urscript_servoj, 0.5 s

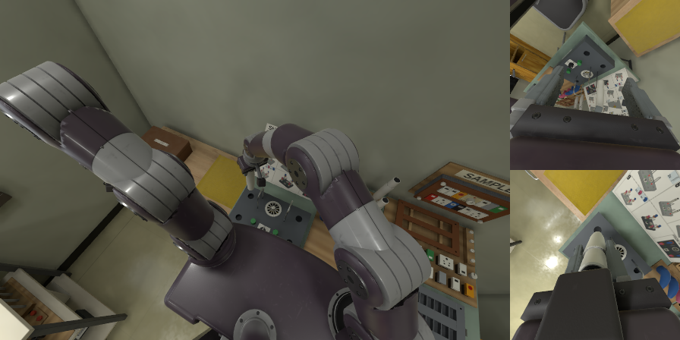R joints -55 40 20 79 -1 26 1, 361 237 307, 15 21 -97, 81 -58 0, 35. L joints 85 18 22 114 22 49 -158, 144 436 353, 25 -37 -90, 82 57 -1, 94. Torso joints 888. Base. Camera 2 35 969, 47 24 -85, 45 -89 0
servoj([-0.9556, 0.6909, 0.3516, 1.3776, -0.0103, 0.4560, 0.0143]) # right
rq_move(161) # right
servoj([1.4853, 0.3156, 0.3780, 1.9924, 0.3799, 0.8582, -2.7535]) # left
rq_move(0) # left
set_torso([0.888])
set_base([0.000, 0.000, 0.0000])

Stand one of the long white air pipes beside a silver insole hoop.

servoj([-0.9555, 0.8830, 0.4100, 1.2846, -0.0105, 0.2904, 0.0150]) # right
rq_move(188) # right
